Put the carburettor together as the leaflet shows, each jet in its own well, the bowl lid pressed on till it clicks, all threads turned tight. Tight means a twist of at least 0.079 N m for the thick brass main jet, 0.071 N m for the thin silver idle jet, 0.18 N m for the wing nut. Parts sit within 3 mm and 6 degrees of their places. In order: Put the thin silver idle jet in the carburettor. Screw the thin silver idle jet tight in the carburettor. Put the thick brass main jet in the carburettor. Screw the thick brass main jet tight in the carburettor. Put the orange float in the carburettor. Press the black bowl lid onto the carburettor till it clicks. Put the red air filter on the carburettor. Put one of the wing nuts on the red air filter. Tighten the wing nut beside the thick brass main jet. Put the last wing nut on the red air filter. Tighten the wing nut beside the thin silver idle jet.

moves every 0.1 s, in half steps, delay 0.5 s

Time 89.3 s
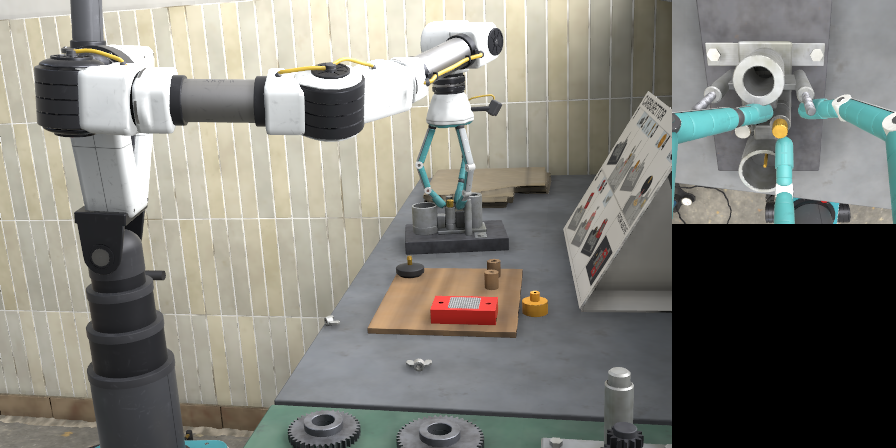C515 R548595625500600500443500418027t500481699i518510700m482510699e494535555

R460498487
R469498474t500501500
R484498478502500501500
R502498484
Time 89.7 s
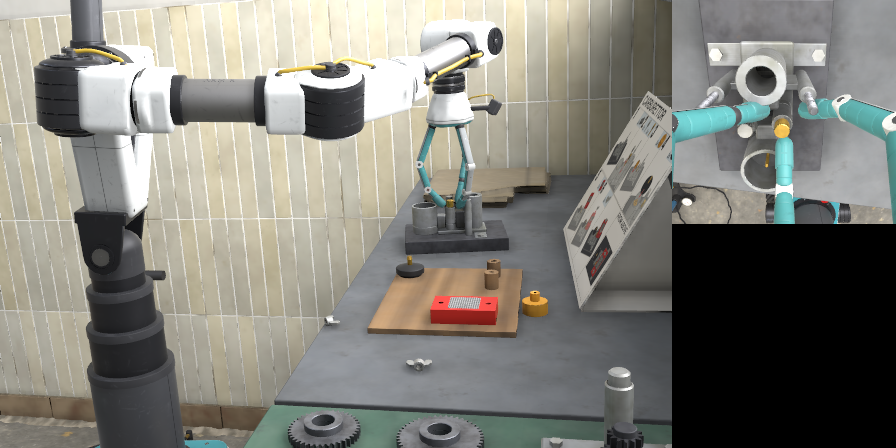C515 R547594625500600500443500418028t500479699i518510700m482510699e494535555

R515498484t500505499
R518498483t500506499
R522498481t500507499
R524500491t500509498
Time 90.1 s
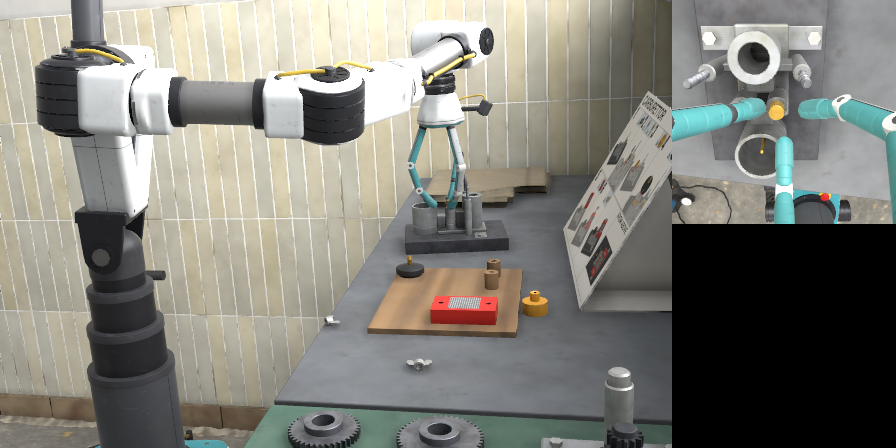C515 R542594624501600500443500418030t500477700i518510700m482510699e494537550

R521500516t500511497
R506498535t500509498
R487496540t500505499
R470498523t500501500e500512507
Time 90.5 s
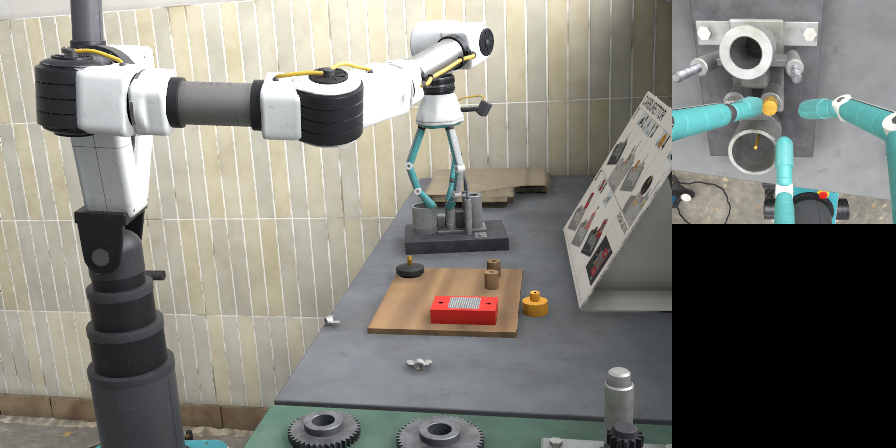C515 R544594623500600501444501417032t500474701i518510700m482510699e493536549

R463498492t500497500
R472498474t500495501
R489500474
R505500481t500499500
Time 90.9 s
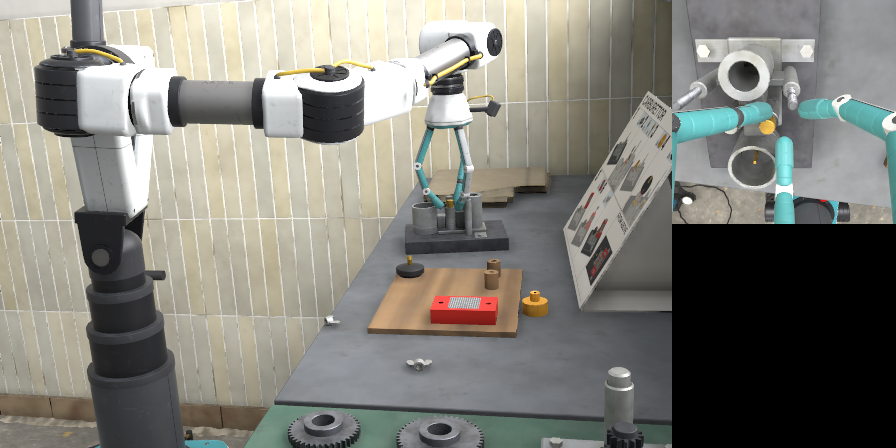C515 R547594624500600500443500418025t500484699i518510700m482510699e494536553

R515500484t500503499
R521500483t500505499
R523500483t500506499
R525500494t500509499
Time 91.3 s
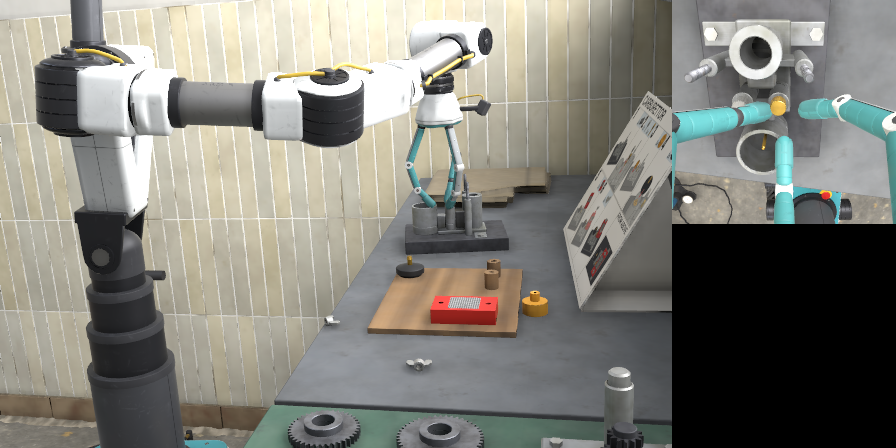C515 R542594624501600501443501418029t500478700i518510700m483510699e493538549

R521500519t500511498
R515498534t500509498
R510498530
Rt500499500
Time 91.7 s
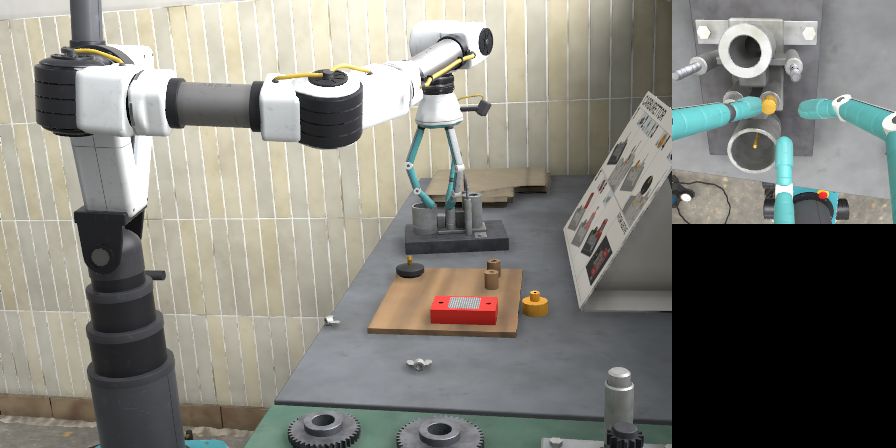C515 R543594623500600501444501417032t500473700i518510700m482510699e493537549

Rt500496501
Rt500496501
Rt500497501
R498498503500498500500t500502500i498499500m502499500
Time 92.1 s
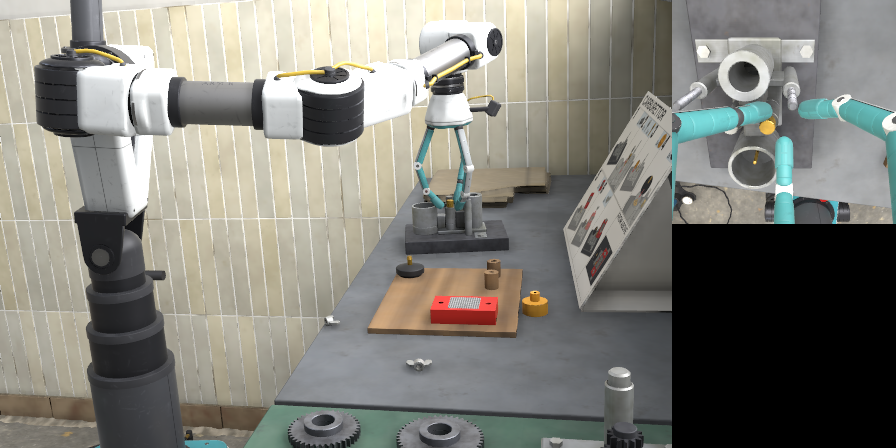C515 R547594624500600500443500418025t500484699i518510700m482510699e494536554

R492498504500486500500t500504500i496497500m504497500
R488498506500474500500t500501500i499500500m500499500
R488498506500476500500t500506499i493496498m507496498
Rt500513496i484491494m516491494
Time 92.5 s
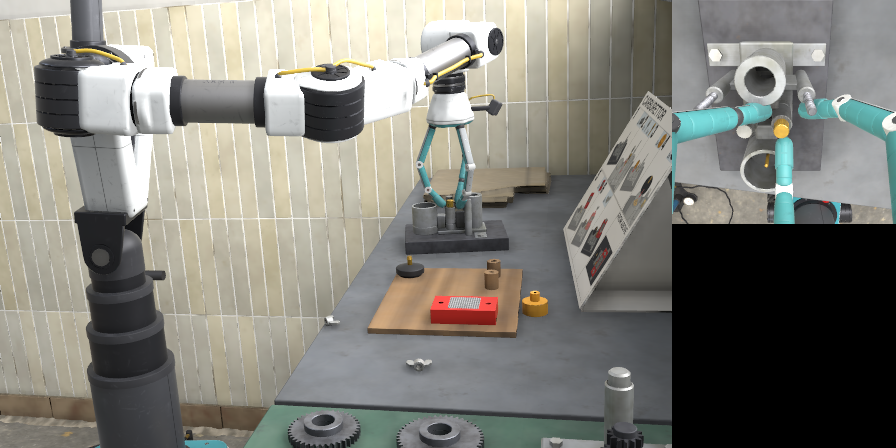C515 R548594625500600500443500418027t500481699i518510700m482510699e494536555

Rt500502499i497498499m503499499
Rt500495502i504502502m497502502
Rt500494502i505503502
Rt500497501
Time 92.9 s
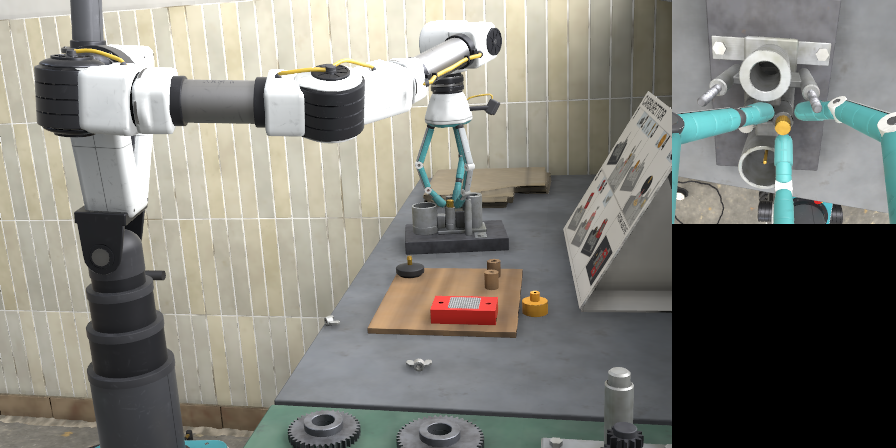C515 R547594626500600500451500413020t500484699i514508699m485508699e494536554

Rt500500499i501501500
Rt500501500
Rt500505500i496497500m505497500
hold
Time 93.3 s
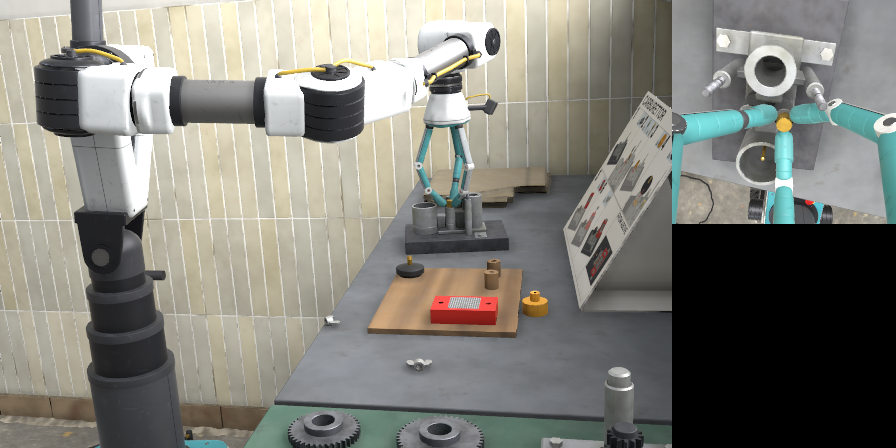C515 R546594626500600500453500412017t500485700i513507699m487508700e494536554

Rt500505500i496498500m505497500
Rt500502499i497499499m504498498
Rt500508496i489494495m512493494
Rt500514494i482490492m519489491
R497496500498520499500t500514495i482489492m520488491
R497496500498556499500t500514495i482490492m520488491
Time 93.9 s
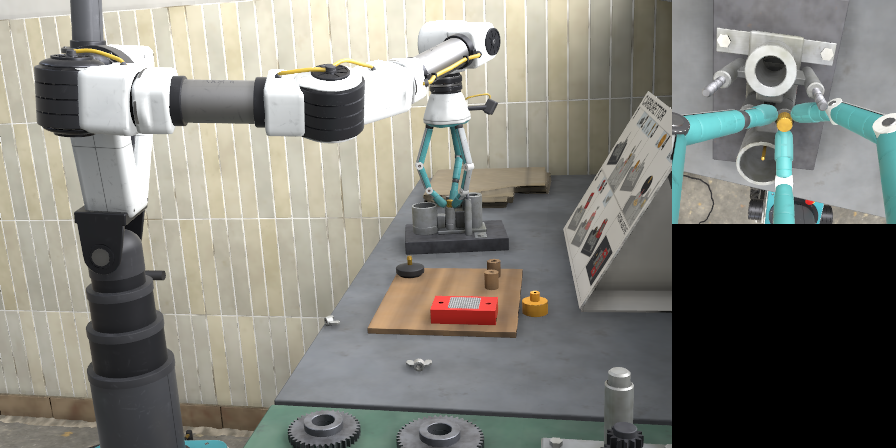C515 R546594626500600501453500412011t500489700i511506700m490506700e494536554

R497496500500586500500
R499496502500600500500i481491492
R499496502500598500500i480493492
R499496502500586500500t500516494i476493490m520484489
R497496500500574500500t500518492i473492488m522481487
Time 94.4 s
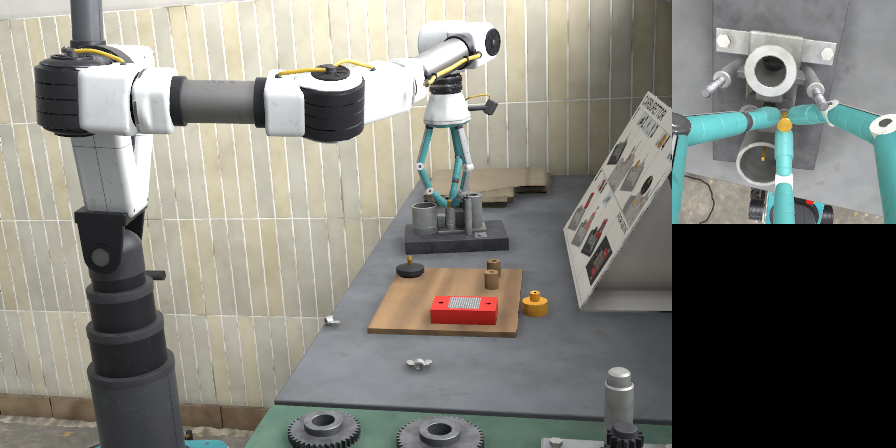C515 R546595626500600500449500414008t500490698i509504699m491505699e494536554

R497496500500562500500t500520492i469491486m523477486
R497496500500546500500i468493486m522476486
R497496500500528500500i468494486m520475486
Ri468496487m520474487
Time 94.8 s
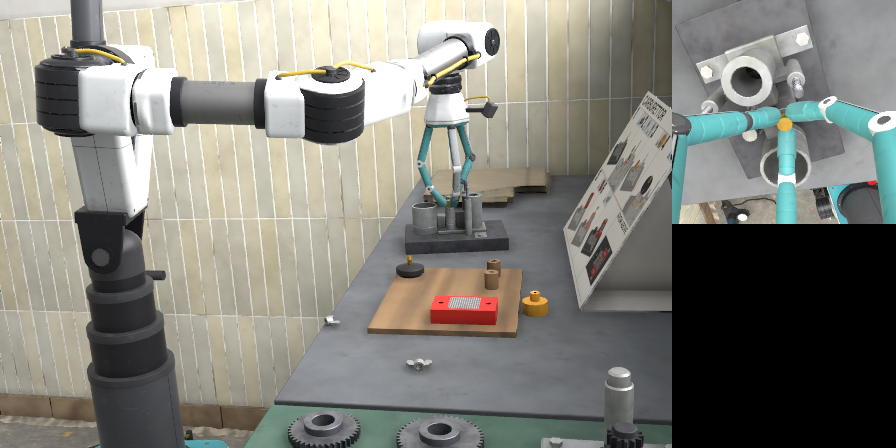C515 R546595626500600500413500451007t500491698i511502699m494508699e494537555

Ri468497487m519473487
Ri467497486m519472486
hold
Ri467499486m518470486
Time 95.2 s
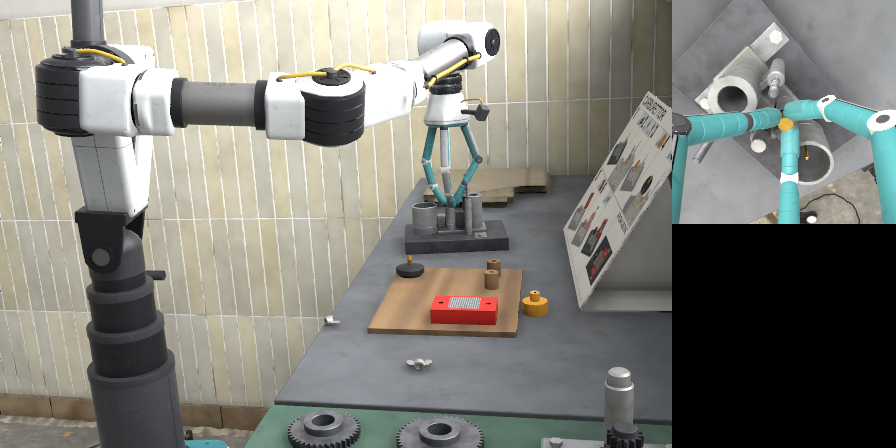C515 R546595626500600500402500480007t500491698i511500698m495509698e494537555

R497496500500508500500e501506508
R497496500500518500500t501520492i466500487m518469486e500508507
R497496500498526499500
R496496502498526499500t501520492i466501487m517468485
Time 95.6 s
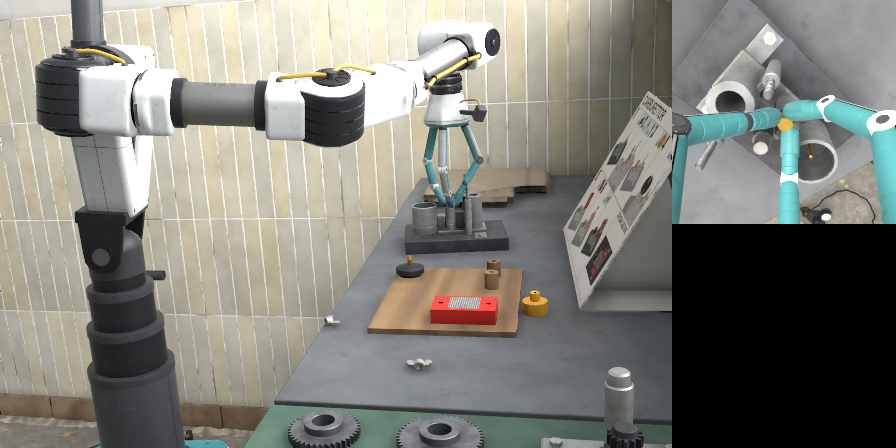C515 R546595626500600500401500485007t500491698i510500698m495509699e494537555

R496496502500520500500
Rt501520492i466503487m517466485
hold
R496498502500500500500
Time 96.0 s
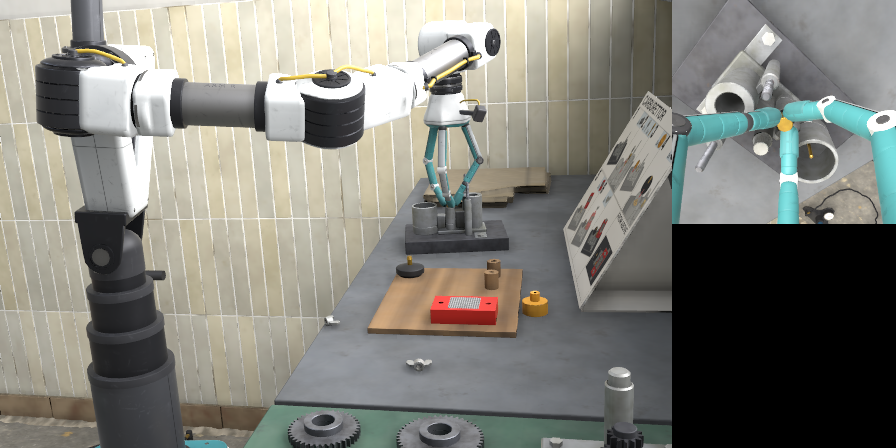C515 R546595626500600500400500490007t500491698i510501698m494508699e494538555

hold
hold
hold
hold
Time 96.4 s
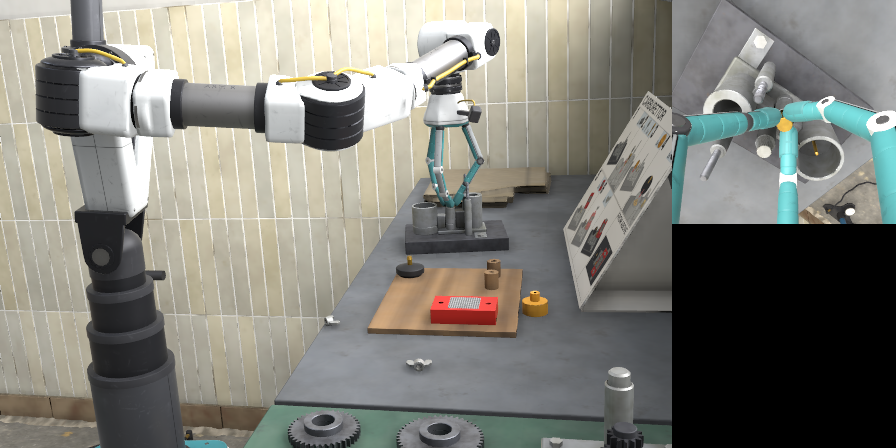C515 R546595626500600500400500501006t500491698i510501698m494508699e494539555

R497494500498464499500t501518493i470498488m521476486
R497486500498430499500t500508497i487499496m509489495
R497466500498422499500t500499500i501500500m500500501
R496442499500436497500i501500500m500501500
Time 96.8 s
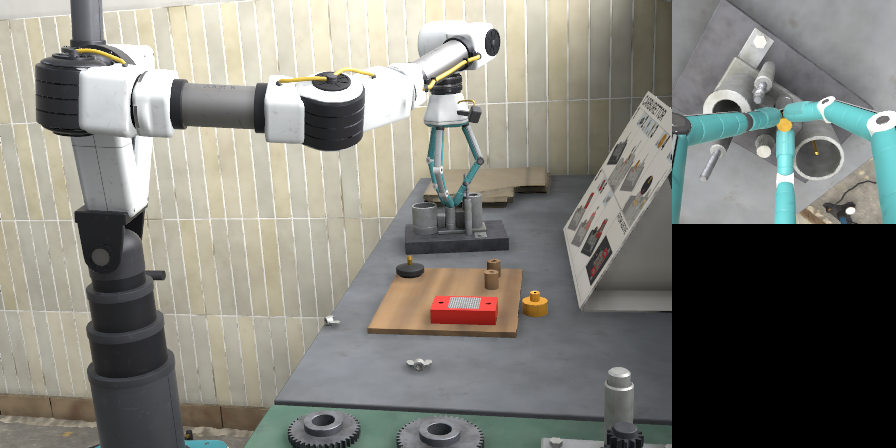C515 R546595626500600501400500500006t500491698i510501698m492506699e494539555

R498418489499458492500t500499499i502500499m500501499
R499414472501478483500t500495500i504503500m495503499
R503412447504494468500t500492501i506506501m492503500
R503414424507504455500i505506501
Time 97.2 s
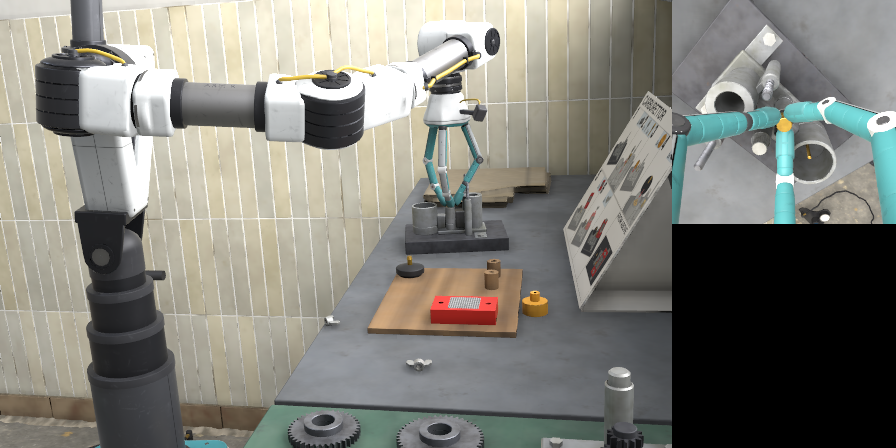C515 R546594626500600500402500478008t500490698i510502699m491506700e494538555

R504428405510512444500t500496501i503505501
R505448395513516437500e453512341
R507472389515516431500e436532333
R506490386518516431500
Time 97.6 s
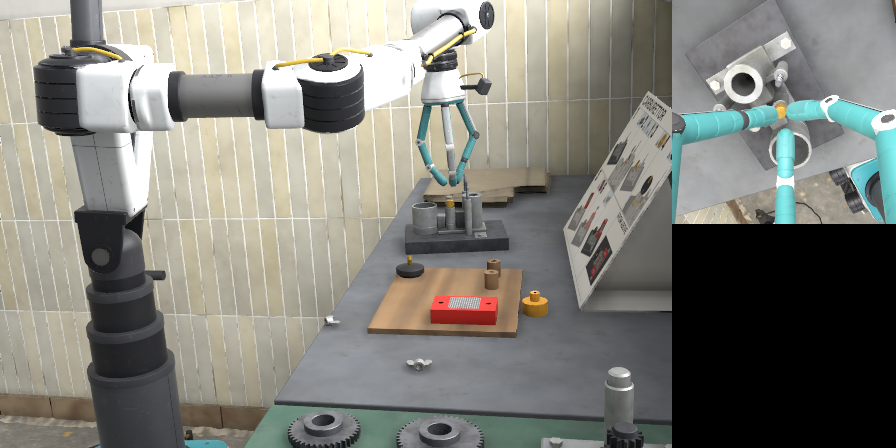C515 R547581622509600501410508456018t500485698i514504698m487509699e494531548

R507498382517516438500
R509500379519516449500
R515500375516516469500
R520498372514516491500
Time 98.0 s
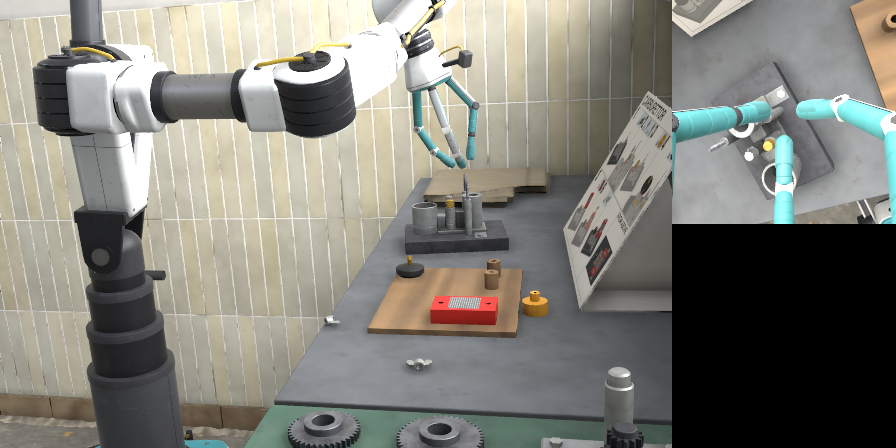C515 R551571606541591505416541465025t500481699i517509699m483510699e487531524

R526496374509516517500
R531494377506516538500
R534494383503516555500
R535500388501516564500
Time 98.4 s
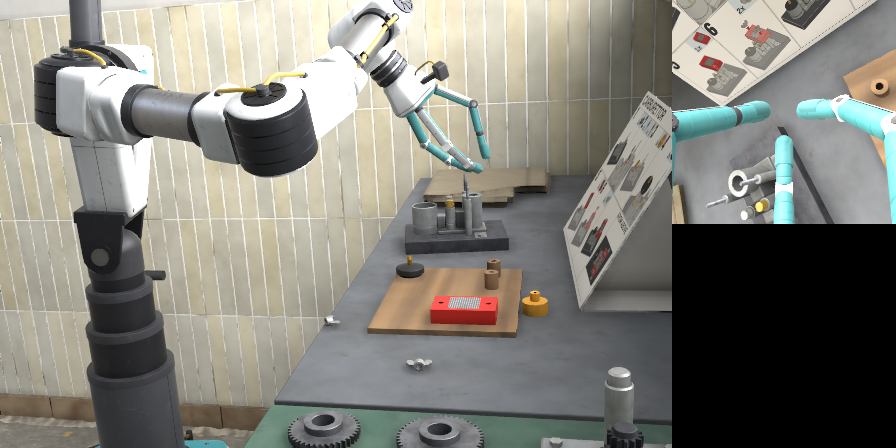C515 R555570586567574509429567477025t500481699i517509699m483510699e473538500

R531518397500514566500
R526540409500514563500
R524568420498512556500
R520590427496512548500
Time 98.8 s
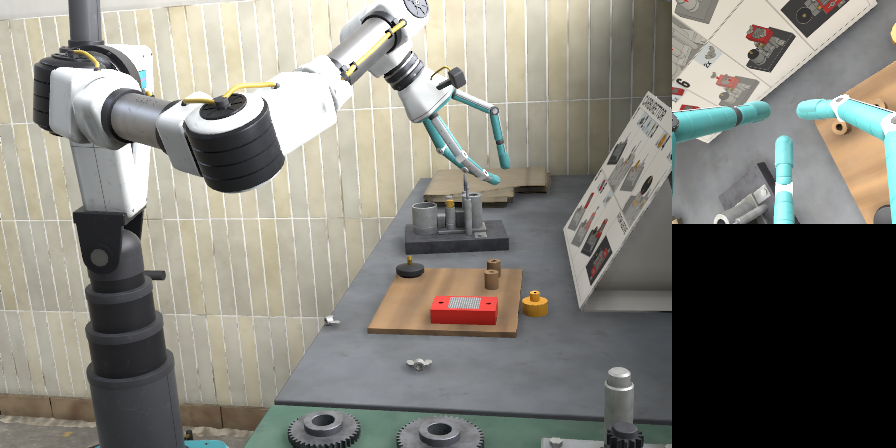C515 R559570565556583506418556487025t500481699i517509699m483510699e467536493

R518608433496512542500
R516612439495510536500
R509582459495508526500
R504546478
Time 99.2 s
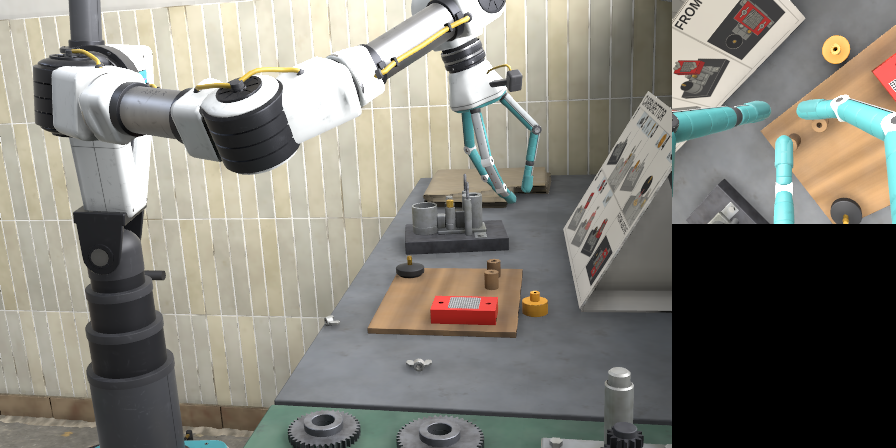C515 R562577549524597504403524494025t500481699i517509699m483510699e473533500

hold
hold
hold
hold
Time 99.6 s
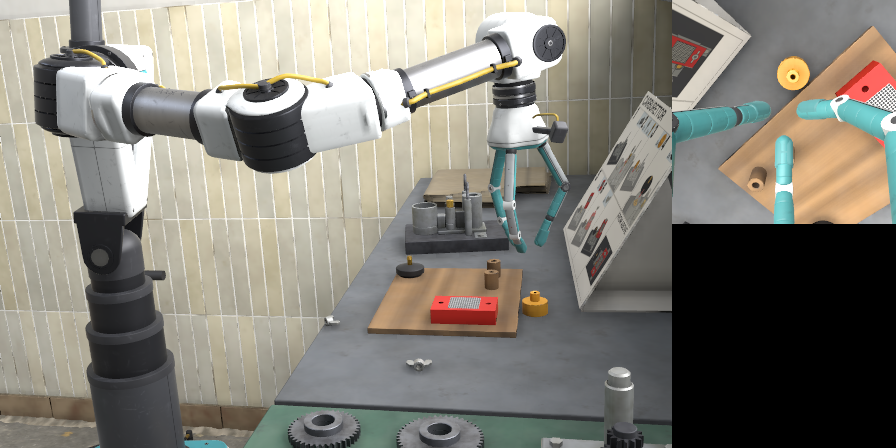C515 R563593540504600501400504499025t500481699i517509699m483510699e477535506

R503524492
R509550484498500499500
R509568482
R506566489
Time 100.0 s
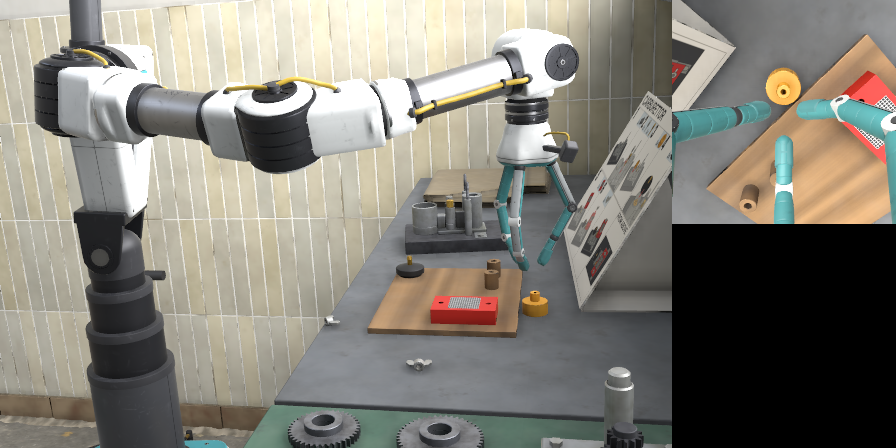C515 R564597538500600500400500500025t500481699i517509699m483510699e479536509

R501544496
hold
hold
hold
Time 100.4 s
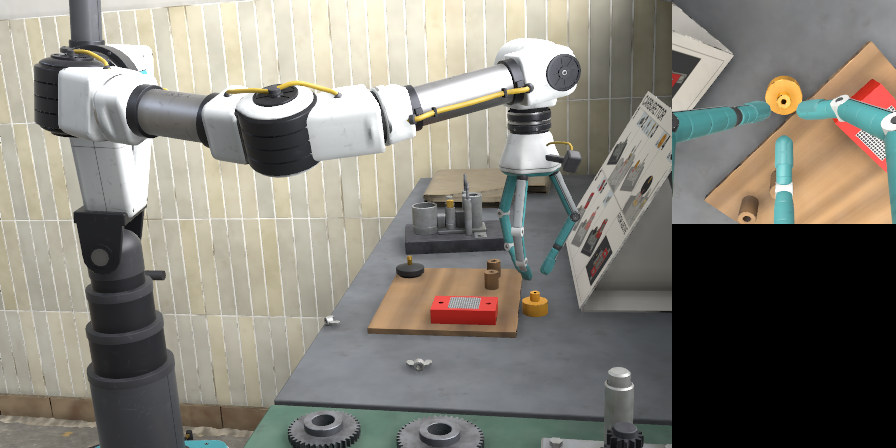C515 R565603536500600500400500500025t500481699i517509699m483510699e479539509

hold
Rt500501500i498499500m502499500
Rt500504500i496498500m504497500
hold
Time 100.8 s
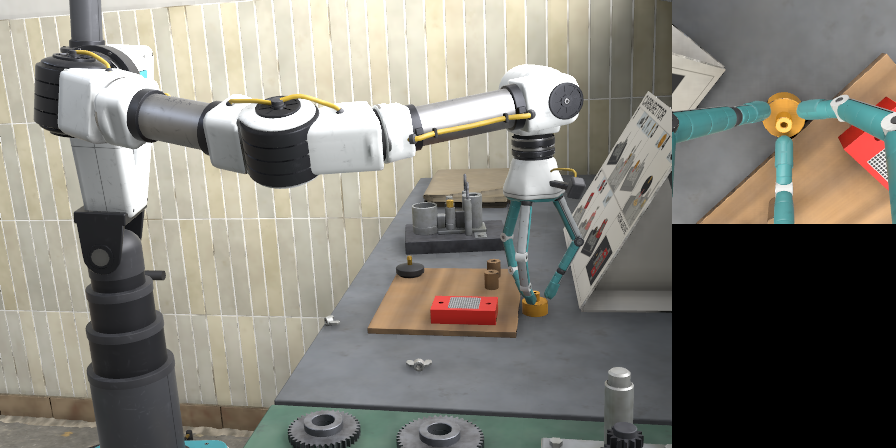C515 R565609535500600500400500500025t500481699i517509699m483510699e479541510

Rt500504500i496498500m504498500
Rt500504500i496498500m504498500
Ri496498500m504498500
Rt500504500i496498500m504498500
Rt500501500i498499499m502499499
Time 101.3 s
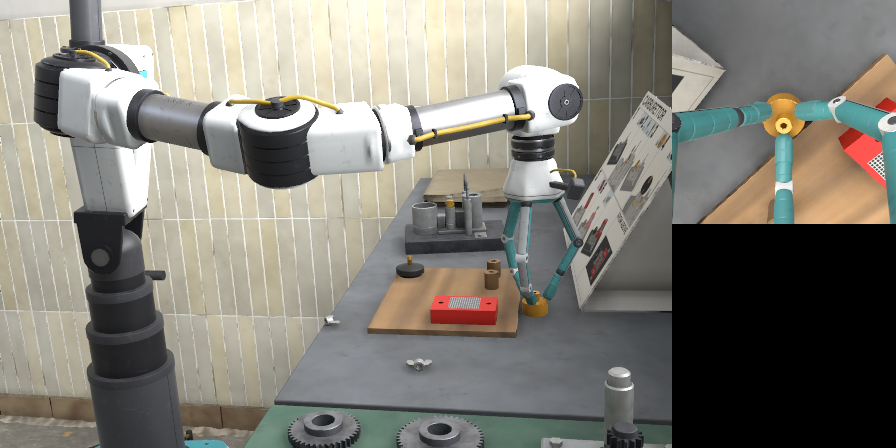C515 R565609535500600500400500500018t500484699i513507699m487507699e479541509

Rt500504498i493496497m507496497
Rt500508497i488493495m512493495
Rt500510496i487492494m514492494
R498490503
R498480503m513494495
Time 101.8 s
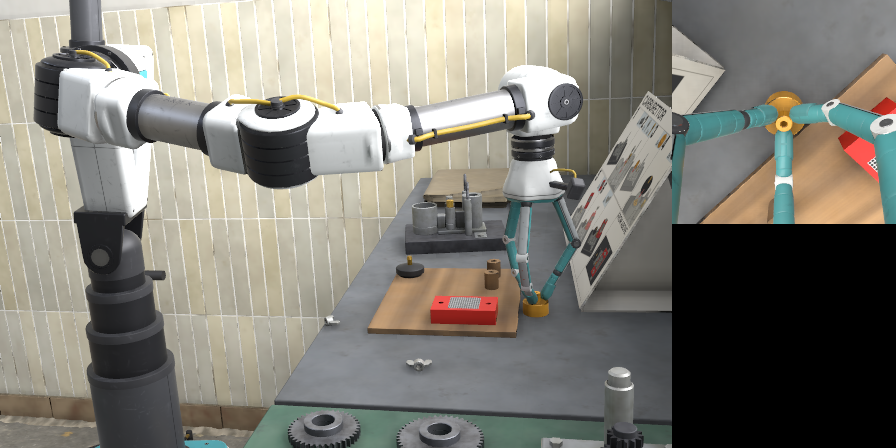C515 R565609535500600500400500500011t500488699i510506700m490506700e479541509

R499460502i487492494
R499444502
R499426502
R498420503
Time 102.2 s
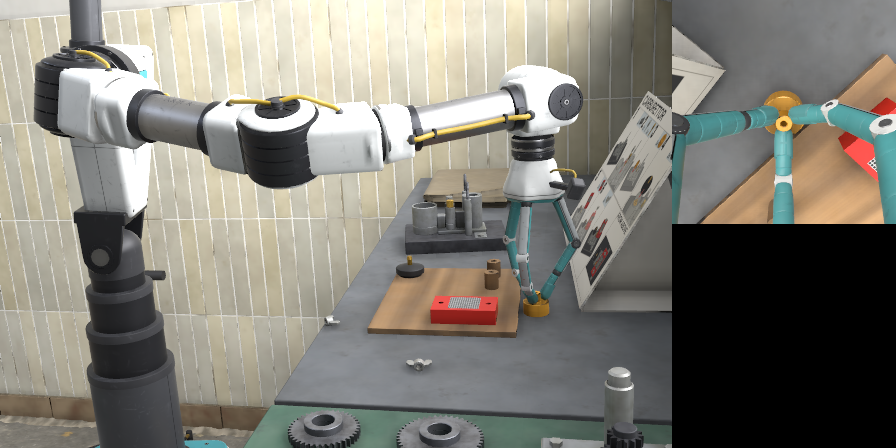C515 R565609535500600500400500500008t500489698i510505699m491505699e479541509

R498436503
hold
hold
hold
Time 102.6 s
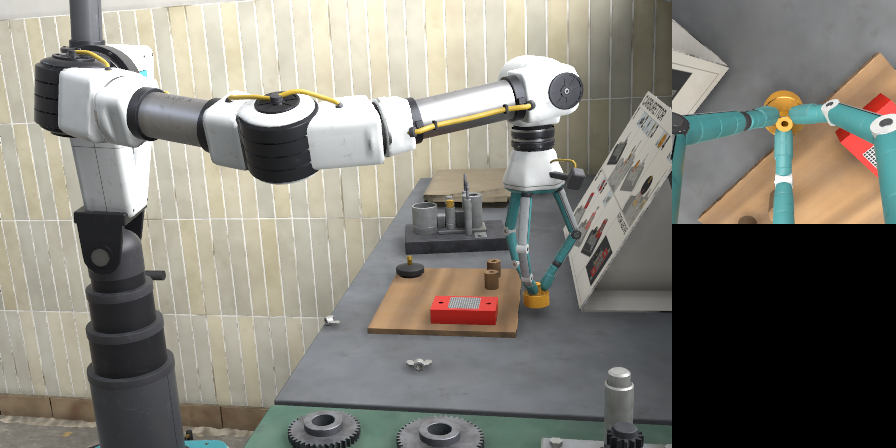C515 R565603535500600500400501500008t500489698i510505699m491505699e479538509

hold
hold
R484492541
R472486582
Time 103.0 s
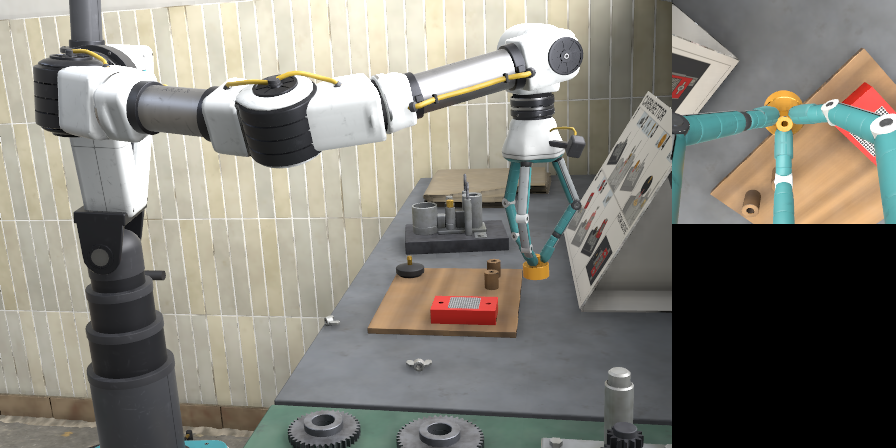C515 R565594535501600500400501500008t500489698i510505699m491505699e480534509

R461482616
R457480628500500503500
R456480630
R455480632
R456480630
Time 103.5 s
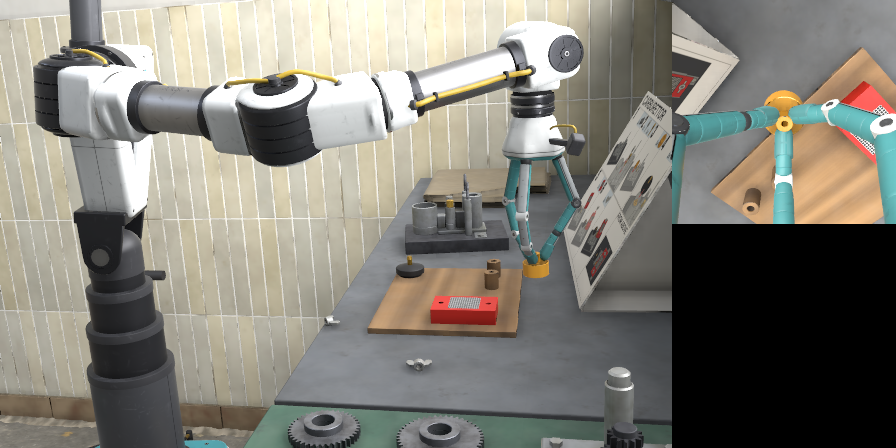C515 R565594537500600500400500500008t500489698i510505699m491505699e480534510

R455480632e523494545
R456480630500500503500e524484551
R456480630e524482554
R456480630e527476561
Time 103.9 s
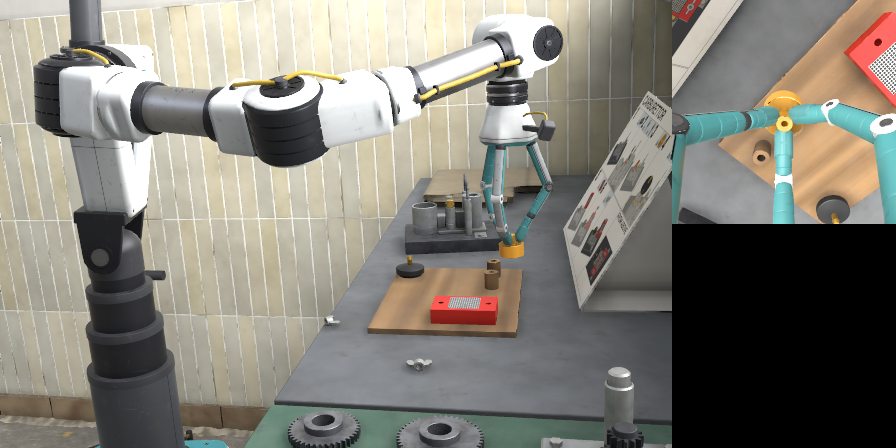C515 R558591557500600499400500500008t500489698i510505699m491505699e483535515

R456480630e525474562
R456482630500500503500e525476569
R456480630t500508498i486492495m513495495
R456482630
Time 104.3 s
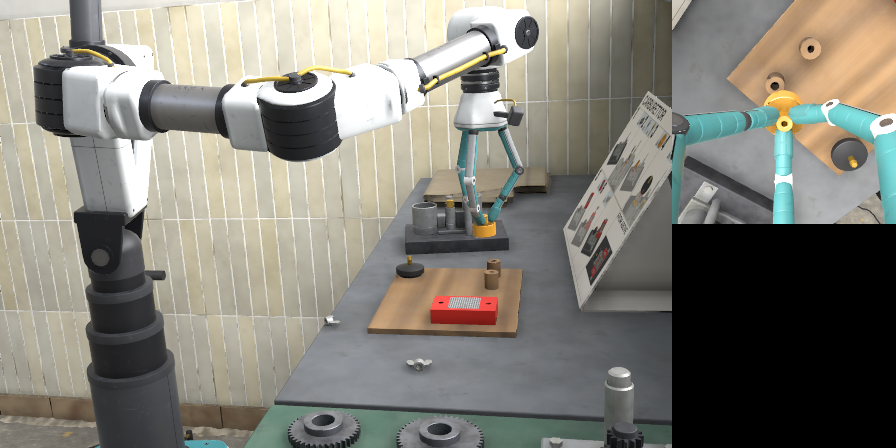C515 R551588578499600499400499500008t500489698i510505699m491505699e487533523

R458480631502500501500
R456482630
R458486624502500501500e513478585
R468506599e507484566
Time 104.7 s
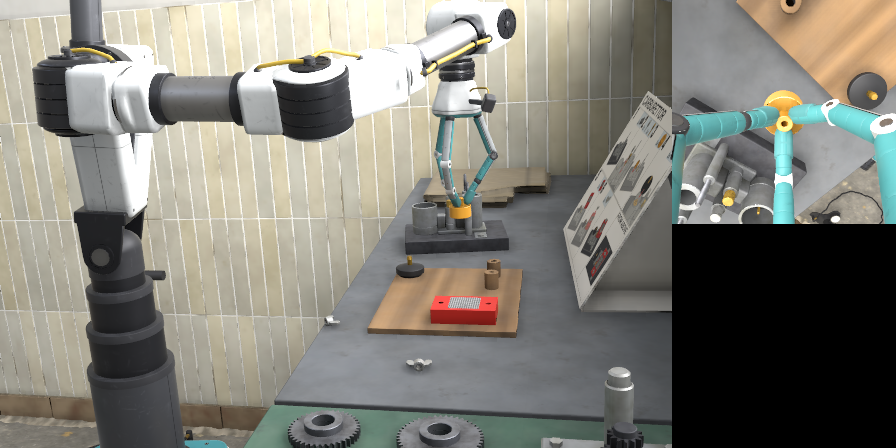C515 R545585599498600499400498500008t500489698i510505699m491505699e491529534

R476524567
R486526535
R492518517
hold
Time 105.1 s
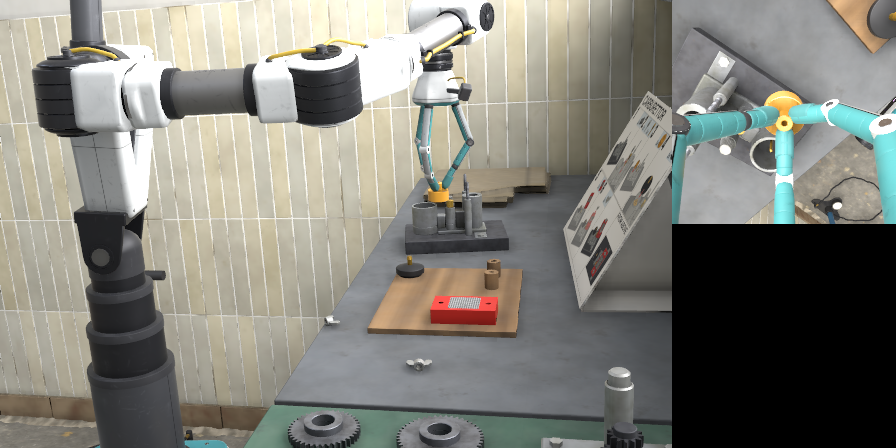C515 R538583620497600500400497500008t500489699i510505699m492505699e494527548

hold
hold
R499498502i485493494
R499502502498500499500
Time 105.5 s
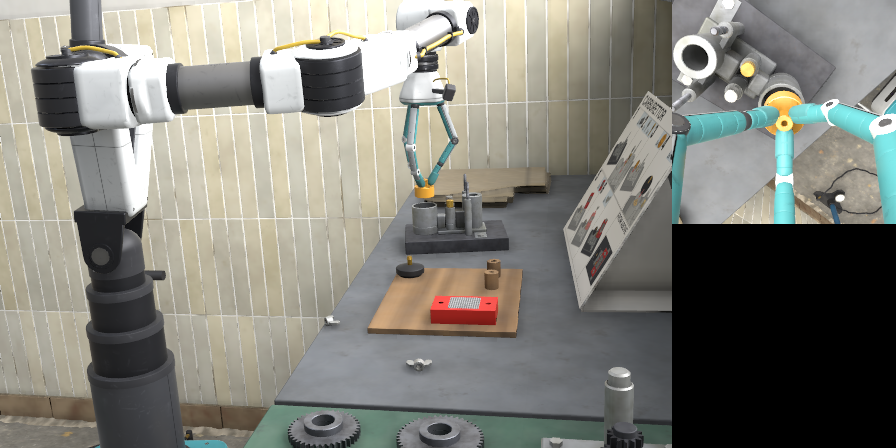C515 R535586630497600500400497500008t500489699i510505699m492505699e494527553

R498512503497500498500
R499520504495500496500
R499524504
R499522504497500498500
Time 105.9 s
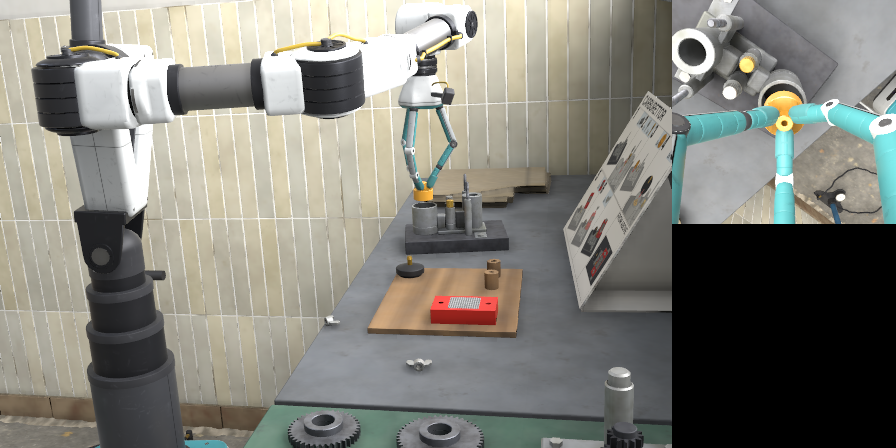C515 R534586631497600500400497500008t500489699i510505699m492505699e494527553

R498520503
R496516502
hold
hold
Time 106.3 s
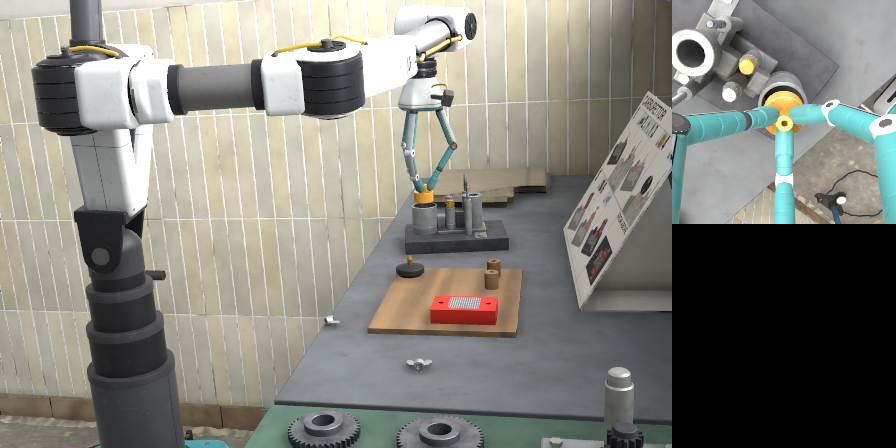C515 R535589631498600499400498500008t500489699i510506699m492505699e494528554

R499500502
hold
hold
R498510503
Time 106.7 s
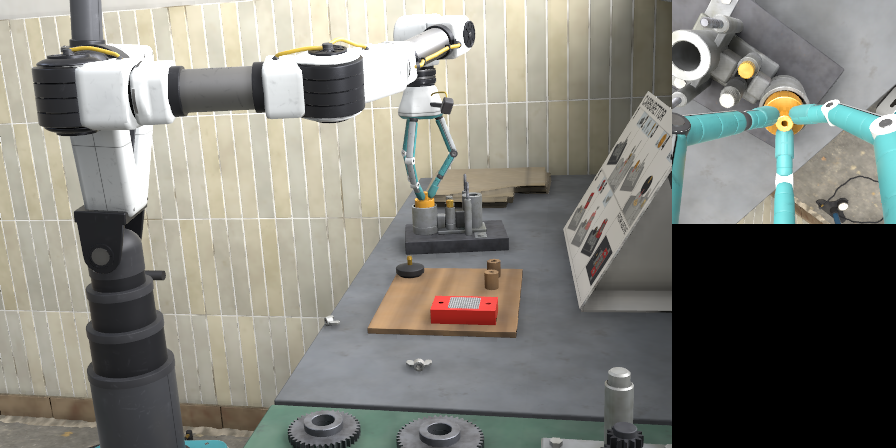C515 R535592631499600498400499500008t500489699i510506699m492505699e494529554

R498522503
R499522502t501508497i485491493m512494495
R499512502
hold
Rt501508497i486492494
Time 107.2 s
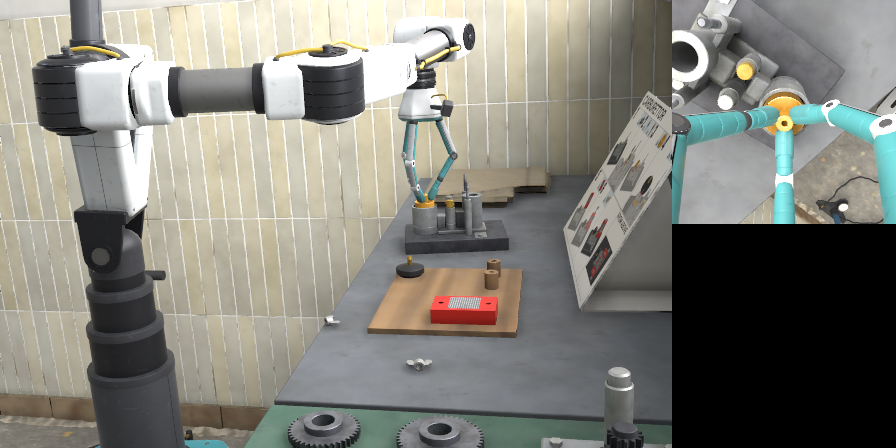C515 R535593631499600498400499500008t500489699i510506699m492505699e494529554

hold
hold
Rt500504499i493496497m506497498
Rt500500501i499500500m500500501
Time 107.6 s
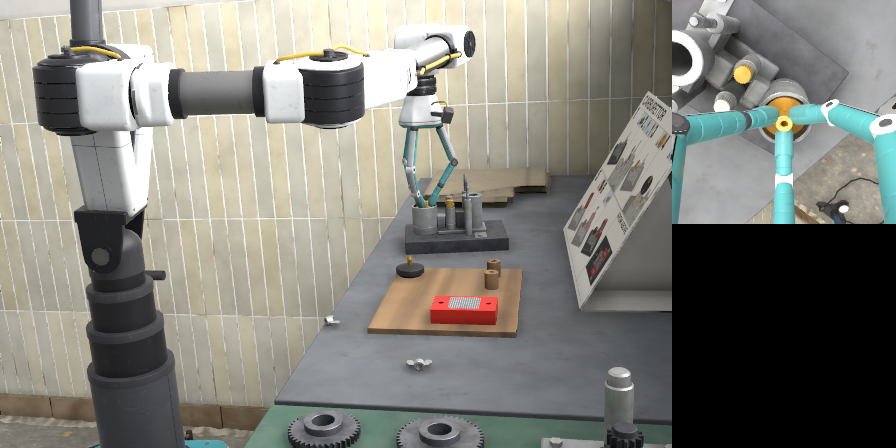C515 R535595631499600498400499500008t500489698i509505699m491505699e494531554

Rt500499500i501500500m499500500
Rt500499500i501501500m499501500
Rt500498499i501501499m498501499
Rt500497500i502501500m498502500
Ri502501500m497502500
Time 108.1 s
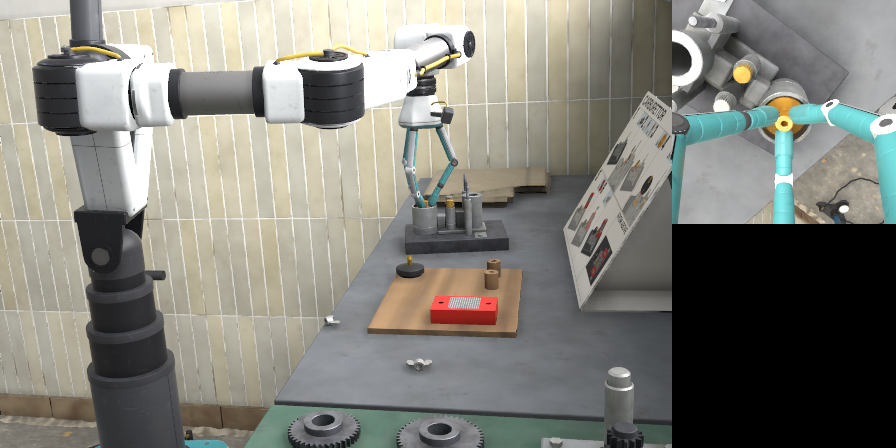C515 R535596631499600498400499500010t500488699i510506699m490505700e494531554

Rt500499500
hold
hold
R498496503m497501500
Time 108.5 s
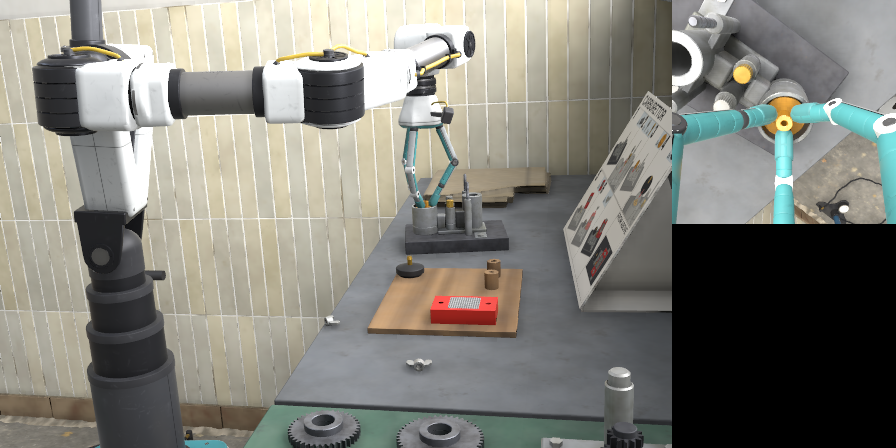C515 R535596631499600498400499500014t500486699i512507699m489506699e494531554

R498490503
R495478496m497501501
R494460485m499501501
R486458459i501501500m499501500
R477472425501500498500t500498501
R467494392503500500500i501501500
R462508372m500500501
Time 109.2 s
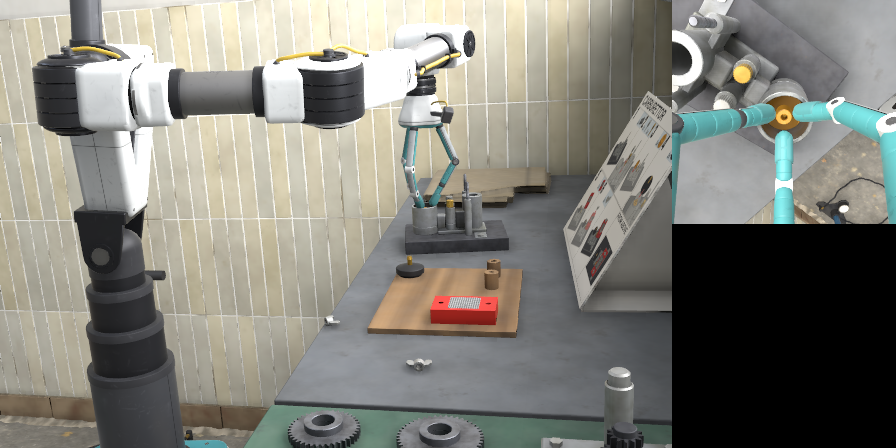C515 R535595631499600498400499500018t500485698i513508699m486508699e494530554

R459514363503500500500
R457516362503500500500
R457516362503500500500
R457518362503500500500
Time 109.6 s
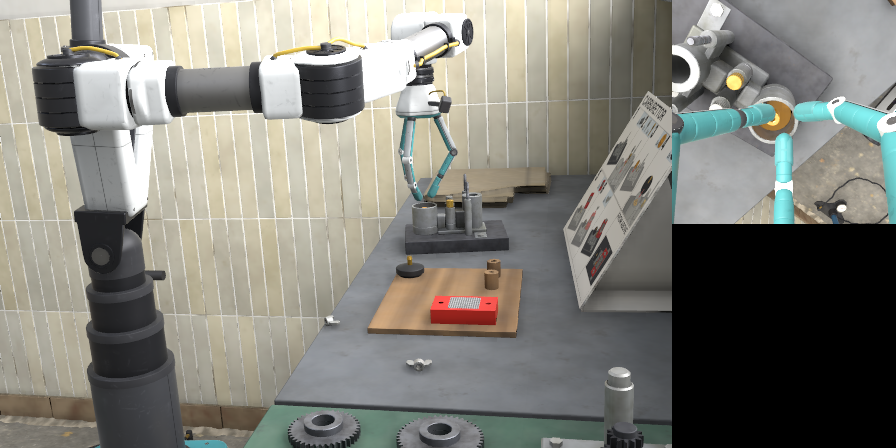C515 R533590623500600498400500500020t500484699i514508699m485509699e493529543

R465514385
R477508427
hold
hold
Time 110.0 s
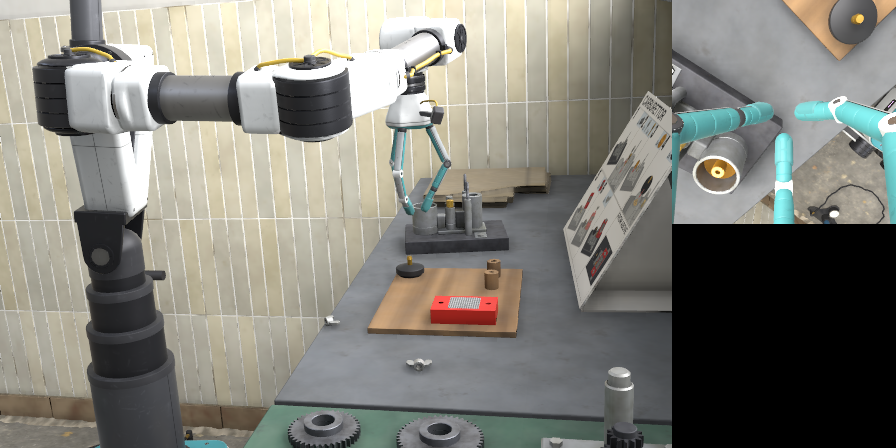C515 R527592604500600500400500500021t500483699i514509699m485509700e488531525

hold
R498498503500500500500
R499502502
R503526492498500499500
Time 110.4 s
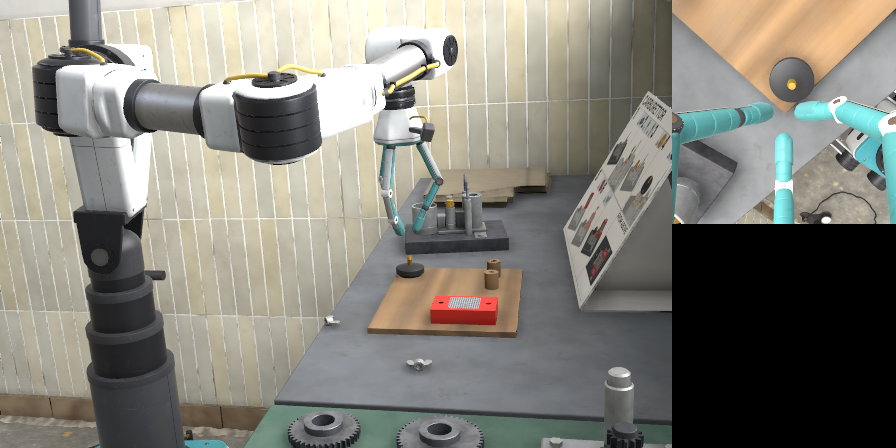C515 R522595584501600502400501500021t500483699i515509699m485509700e478534506

R507552485496500499500
R507566485
R504564491497500500500
R501546496
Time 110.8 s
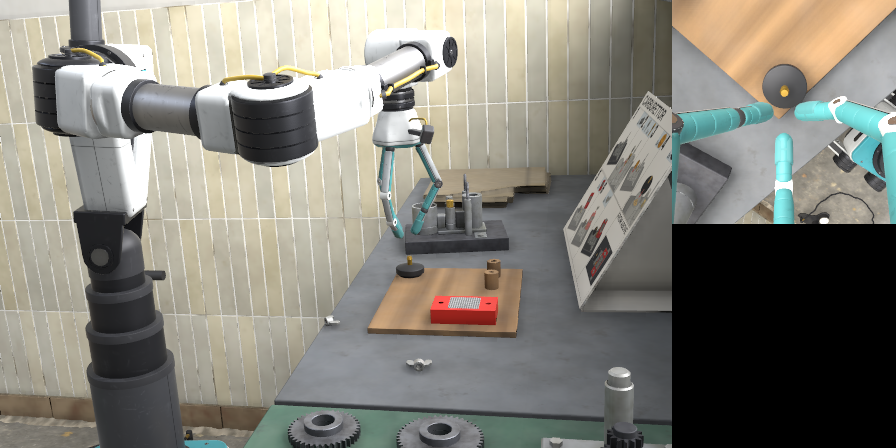C515 R521595584501600502400501500021t500483699i515509699m485509700e477534506

hold
hold
R499500502
hold
